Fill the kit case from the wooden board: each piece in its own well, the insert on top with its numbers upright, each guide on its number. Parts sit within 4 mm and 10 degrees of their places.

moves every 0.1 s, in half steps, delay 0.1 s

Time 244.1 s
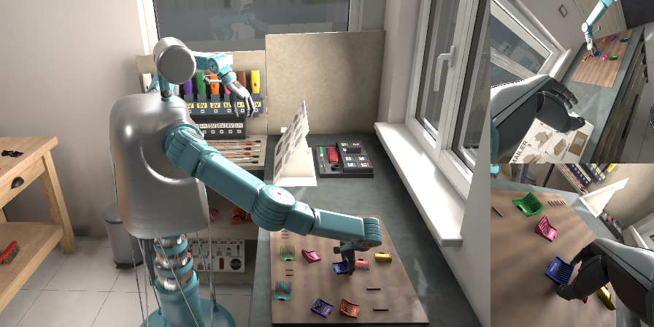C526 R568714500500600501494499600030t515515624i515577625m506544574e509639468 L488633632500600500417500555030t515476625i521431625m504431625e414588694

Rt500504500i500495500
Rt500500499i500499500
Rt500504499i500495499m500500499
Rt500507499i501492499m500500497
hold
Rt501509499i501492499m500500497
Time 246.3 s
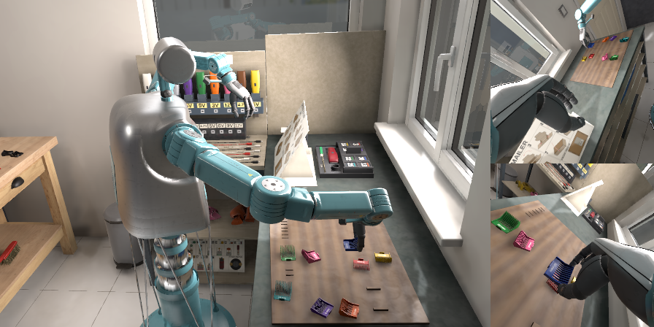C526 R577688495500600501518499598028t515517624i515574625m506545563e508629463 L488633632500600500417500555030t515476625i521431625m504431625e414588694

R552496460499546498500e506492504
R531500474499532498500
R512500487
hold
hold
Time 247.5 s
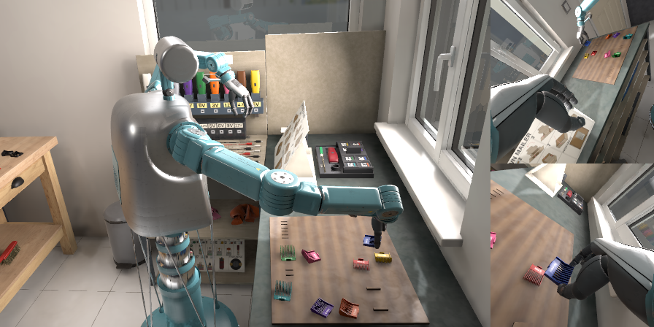C526 R593688507501600501534498594028t515517624i515574625m506545563e519628477 L486632644500600500413500549030t515476625i521431625m504431625e408588701

B538537563
B538537564
B535534559
B529529549
B520520535
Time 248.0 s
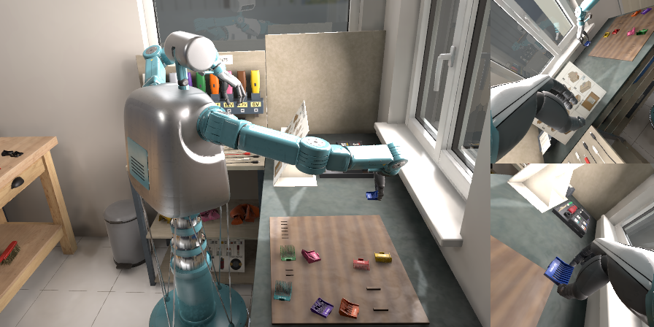C526 R610688574500600501512499599028t515517624i515574625m506545563e545628527 L476633684500600500404500529030t515476625i521431625m504431625e387588721

B510510518
B506504510
B514505519
B527510537
B539517552
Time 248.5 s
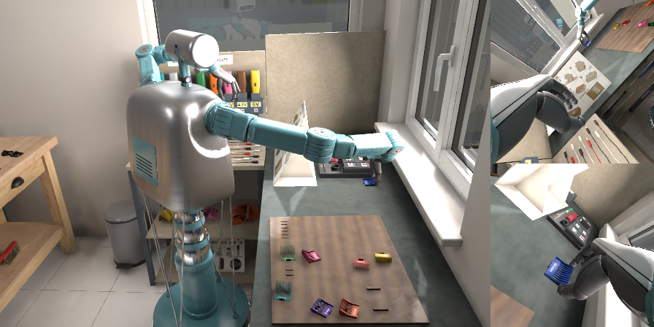C526 R614687593500600502505498600028t515517624i515574625m506545563e550628540 L472632692500600501402500522030t515475625i521431625m504431625e382588725

B547521561
B549522565
B546521562
B540518553
B530513540
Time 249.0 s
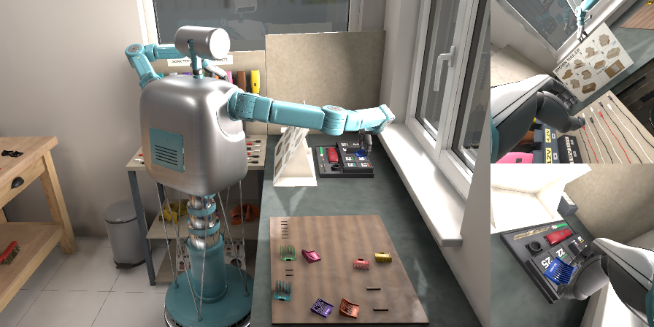C526 R620688661500600501482499598028t515517624i515574625m506545563e570628592 L460633726500600500400500500030t515476625i521431625m504431625e366588735

B517508523
hold
hold
hold
hold
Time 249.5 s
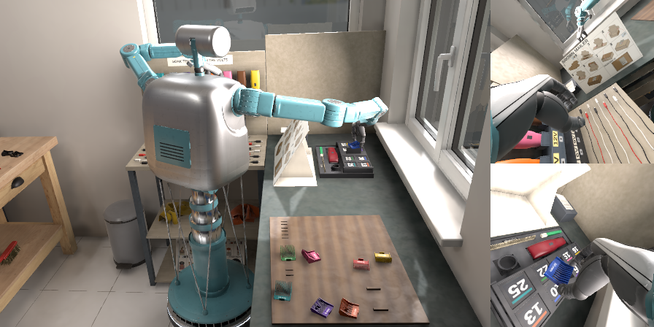C526 R619687678500600501477499597028t515517624i515574625m506545563e574628611 L455632733500600500400500494030t515476625i521431625m504431625e359588738

hold
hold
hold
hold
hold
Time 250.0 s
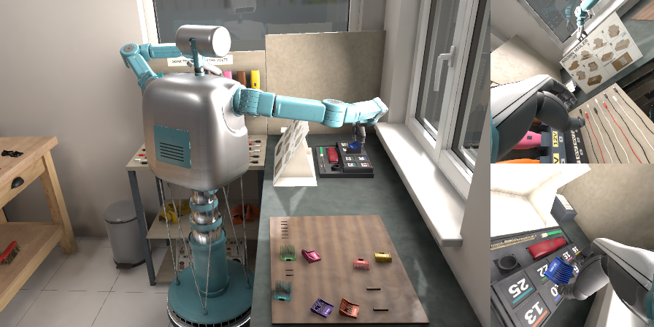C526 R619688678500600501477499597028t515517624i515574625m506545563e574628612 L455633734500600500400500494030t515476625i521431625m504431625e359588738

R524500502501520502500
R547506502499538504500
R551536501499544504500
R543564502501540502500
R525572499501524502500
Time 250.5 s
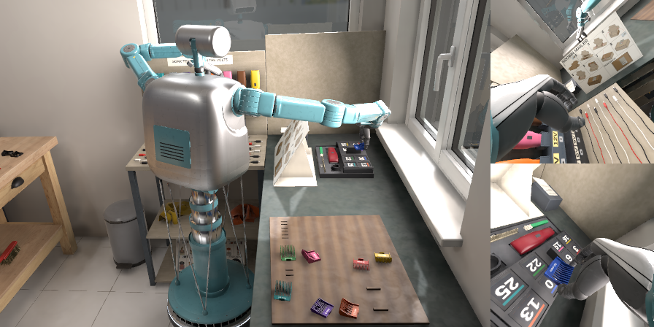C526 R627692679497600501501499600028t516517624i515574625m506545563e574629616 L455633734500600500400500494030t515476625i521431625m504431625e359588738

R508560499500508500500
R500534500
R500512500
hold
hold
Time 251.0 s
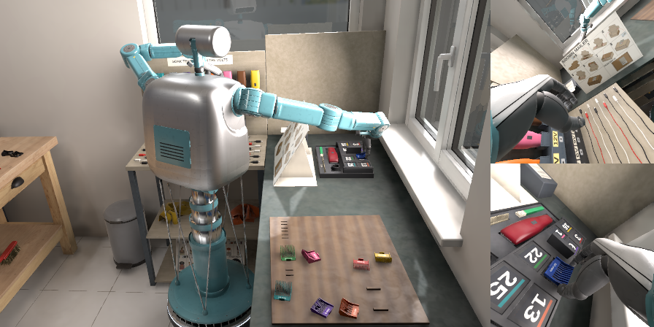C526 R630702679497600502508498600028t516517624i515574625m506545563e572635622 L455632734500600500400500494030t515476625i521431625m504431625e359588738

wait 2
R500504500
R500506500
R501506502
R500504500
R500504500
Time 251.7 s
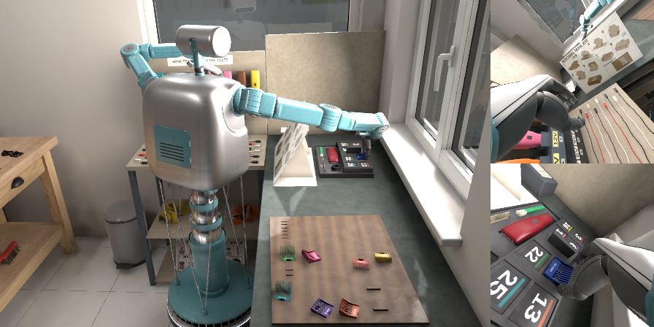C526 R630703679497600502508499600028t516517624i515574625m506545563e572636623 L455633734500600500400500494030t515476625i521431625m504431625e359588738

R500504500
hold
hold
hold
Rt500504500i500496500
Rt500501500i500499500
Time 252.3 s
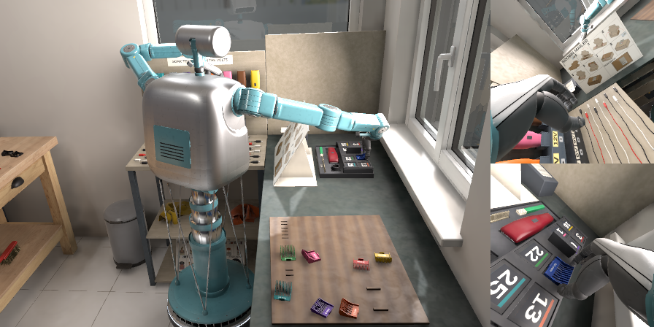C526 R630704679497600502508499600028t515517624i515574626m506545563e572636624 L455633734500600500400500494030t515476625i521431625m504431625e359588738

Rt500499500i500501500
Rt500498500i500502500
Rt500498500i500502500
Rt500498500
Rt500499500i500502500m500499502
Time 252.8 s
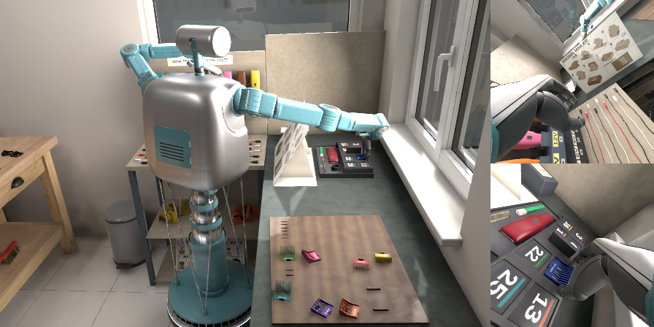C526 R630704679497600502508499600031t515514624i515577626m506545563e572636624 L455633734500600500400500494030t515476625i521431625m504431625e359588738

Rt500501500i500502500m500499506
Rt500501500
Rm500500506
Rm500500506
Rm500500505
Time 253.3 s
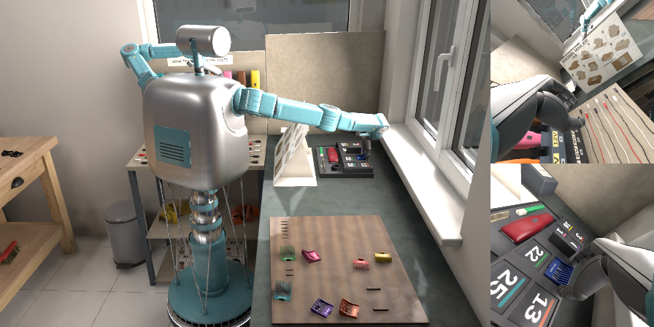C526 R630704679497600502508499600032t515515624i515579626m506544571e572636624 L455633734500600500400500494030t515476625i521431625m504431625e359588738

hold
hold
R500478500m500500501
R496456499500498500500t500497500i500503500
R475436496502480499500t500496500i500504500
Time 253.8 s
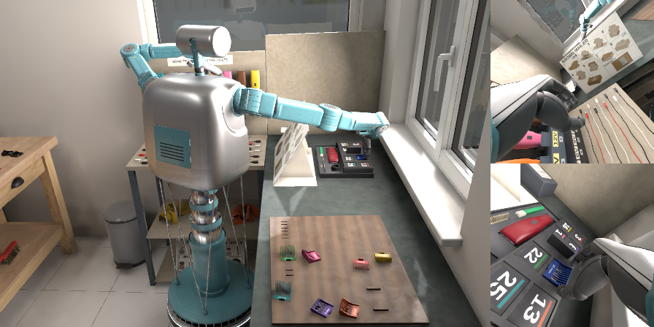C526 R629700679497600502508499600032t515514624i515579626m506544574e573634620 L455633734500600500400500494030t515476625i521431625m504431625e359588738

R449432495502460499500
R425452491502436499500e505472462
R404478488503420501500
R395496487503412501500
R397500486501414502500
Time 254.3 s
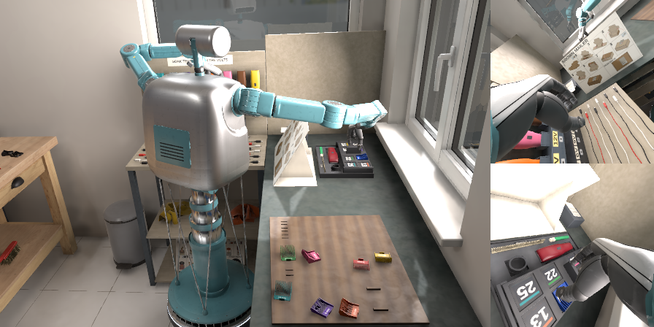C526 R609690676497600502452497588037t515511624i515583626m506544574e574629610 L455633734500600500400500494030t515476625i521431625m504431625e359588738

R417502487501430502500
R439502490501450502500
R468500494501472502500
R489500498
hold
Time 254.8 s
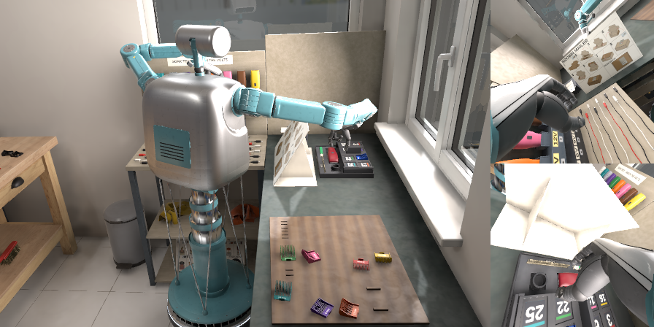C526 R596690674497600501423496563037t515511624i515583626m506544574e574629609 L455633734500600500400500494030t515476625i521431625m504431625e359588738

hold
hold
B496499495
B487496483
B473492466
B461488450
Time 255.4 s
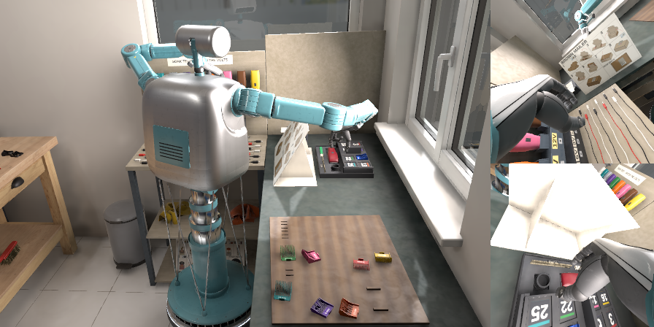C526 R596690666496600501425496566037t515511624i515583626m506544574e571630597 L458633731500600500400500497030t515476625i521431625m504431625e363588737

B453486440
B451486437
B455487441
B463489451
B474493466
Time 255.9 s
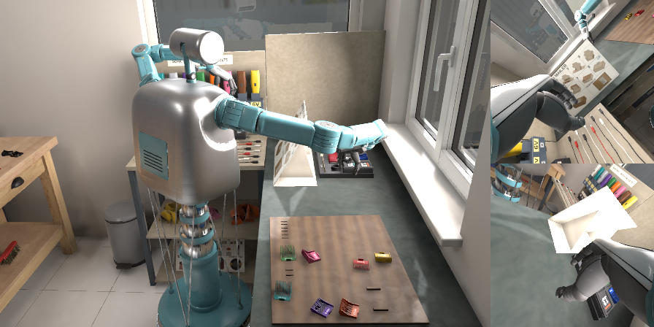C526 R591690606497600503441496581037t515511624i515583626m506544574e552629546 L470632699500600500402500519030t515475625i521431625m504431625e379588727

B488497484
B493496490
B487490479
B474482460
B463476446
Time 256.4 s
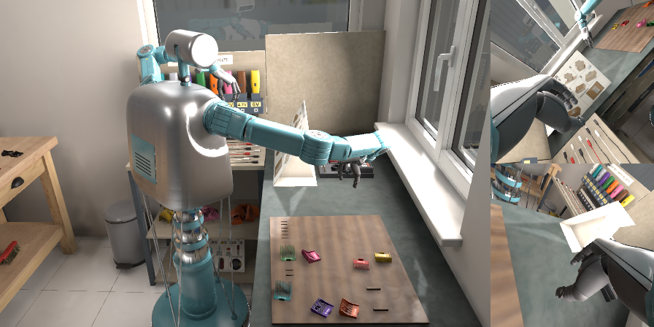C526 R588690589497600502447497585037t515511624i515583626m506544574e546630534 L474633691500600499403500526030t515476625i521431625m504431625e384588724

B457473438
B457473437
B461475444
B470480456
B482488472
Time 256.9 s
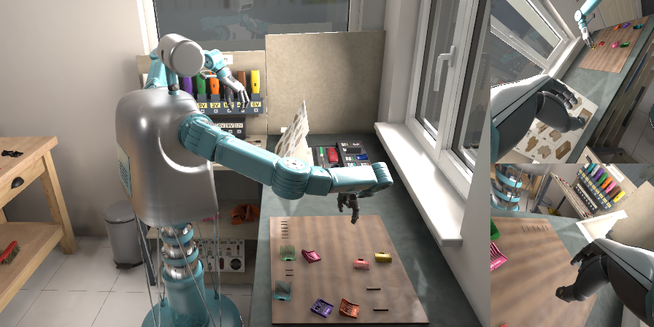C526 R570690524497600504468496595037t515511624i515583626m506544574e515629479 L483632650500600500412500548030t515476625i521431625m504431625e405588704

B494496490
hold
hold
hold
hold
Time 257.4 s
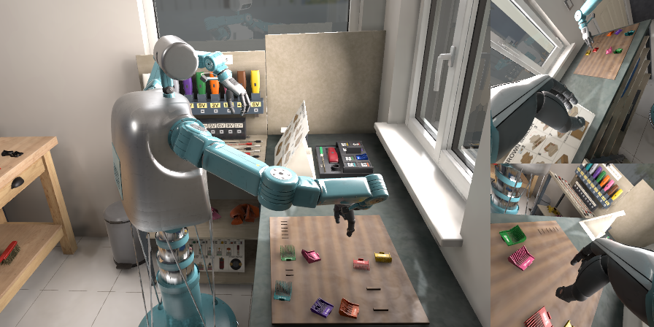C526 R567690518497600503471496596037t515511624i515583626m506544574e513630476 L484633646500600500414500550030t515476625i521431625m504431625e406588703

hold
hold
R480500509500482500500
R456500520502460499500
R434500536503436501500
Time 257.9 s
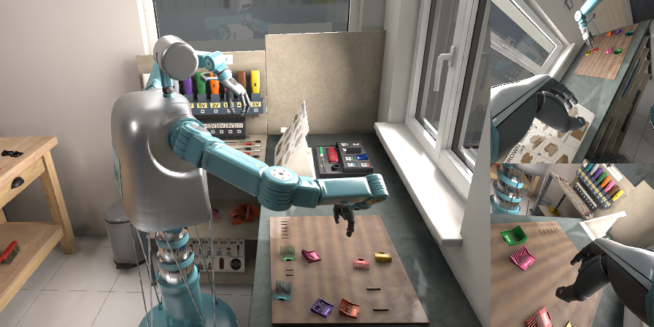C526 R564690518497600503463496593037t515511624i515583626m506544574e512630476 L484632645500600500414500551030t515476625i521431625m504431625e406588703

R418500551503420501500
R407500548503414501500
R401502533503412501500
R398506505501418502500e495496493
R398514483501424502500
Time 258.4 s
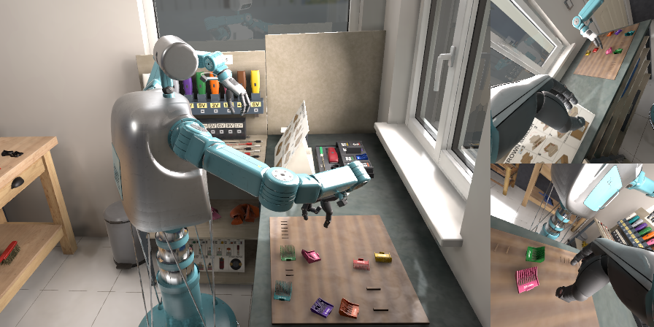C526 R542690528495600503411495545037t515511624i515583626m506544574e513631477 L484633645500600500414500551030t515476625i521431625m504431625e406588702

R410538475501436502500
R427562480499450504500
R455564488499470503500
R481552494501486502500
R495530498
